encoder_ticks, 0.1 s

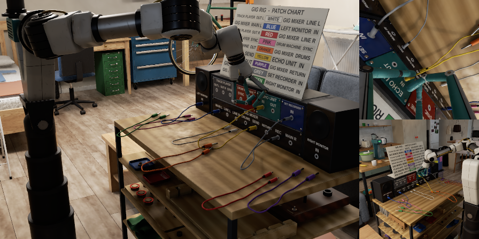R joints 104 47 -118 99 78 -58 -58, 710 -269 121, 36 1 -93, -40 90 -15, 22, tips 0 -15 173, -19 -11 146, -13 7 170. Torso joints 408. Base. Camera -212 -1421 569, 45 84 -31, 88 -48 -2
3234,2581,706,3176,2933,1389,1383,22,0,-15,173,-19,-11,146,-13,7,170,408,0,0,2048

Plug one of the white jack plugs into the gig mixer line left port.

3263,2618,702,3272,2910,1359,1438,12,0,-15,168,8,5,165,-13,7,167,410,0,0,2048
